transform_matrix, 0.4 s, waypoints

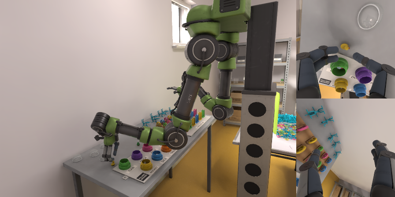R 515 -355 224, 86 -27 -43, 42 -12 90, 126, tips 0 -75 146, 12 74 147, -12 74 147. L 497 372 40, 0 0 -100, 34 -94 0, 31, tips 0 25 129, 12 -24 131, -12 -23 130. Base. Camera -166 953 532, 57 -80 -21, -82 -57 -6
right matrix: 0.295 0.416 0.860 0.515 0.956 -0.124 -0.267 -0.355 -0.004 0.901 -0.434 0.224; gripper: 0.126; thumb: 0.000 -0.075 0.146; index: 0.012 0.074 0.147; middle: -0.012 0.074 0.147
left matrix: 0.940 0.341 -0.004 0.497 0.341 -0.940 -0.002 0.372 -0.004 0.001 -1.000 0.040; gripper: 0.031; thumb: 0.000 0.025 0.129; index: 0.012 -0.024 0.131; middle: -0.012 -0.023 0.130
base: 0.000 0.000 0.000

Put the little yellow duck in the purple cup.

right matrix: 0.295 0.416 0.860 0.516 0.956 -0.125 -0.267 -0.355 -0.003 0.901 -0.434 0.224
left matrix: 0.952 0.306 -0.004 0.497 0.306 -0.952 -0.002 0.371 -0.004 0.001 -1.000 0.005; gripper: 0.032; index: 0.012 -0.024 0.130; middle: -0.012 -0.024 0.130
